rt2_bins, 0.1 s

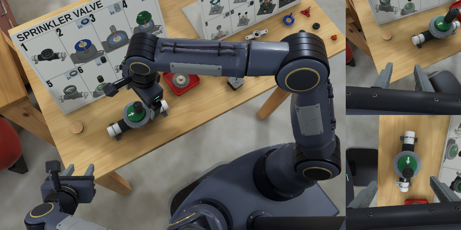R 442 120 171, 0 13 -99, 99 11 2, 104. L 366 353 151, 52 -32 -79, -53 -85 0, 42. Base. Camera 135 213 936, 28 -18 -94, -54 -84 0

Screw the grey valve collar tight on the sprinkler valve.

0 124 119 130 141 129 123 13 128 128 128 128 128 128 157 128 128 128
